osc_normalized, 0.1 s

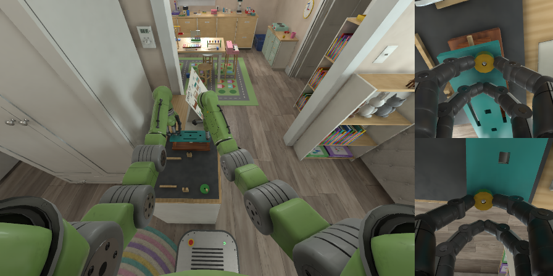R 636 -14 122, 0 -7 -100, 100 10 0, 17, tips 19 -17 146, 18 17 146, -18 5 145, -18 -5 145. L 666 196 122, -2 -7 -100, 97 -25 0, 18, tips 19 17 146, 18 -17 146, -18 -6 146, -18 4 146. Base. Camera 124 -8 754, 62 2 -79, 2 -100 -1

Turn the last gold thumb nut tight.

[-0.013, 0.000, 0.003, -0.005, -0.001, -0.192, 0.96, 0.000, 0.000, 0.000, 0.000, 0.000, 0.000, 0.000, 0.000, 0.000, 0.000, 0.000, 0.000, -0.014, 0.005, 0.001, 0.000, 0.000, -0.193, 0.94, 0.000, 0.000, 0.000, 0.000, 0.000, 0.000, 0.000, 0.000, 0.000, 0.000, 0.000, 0.000, 0.000, 0.000, 0.000]
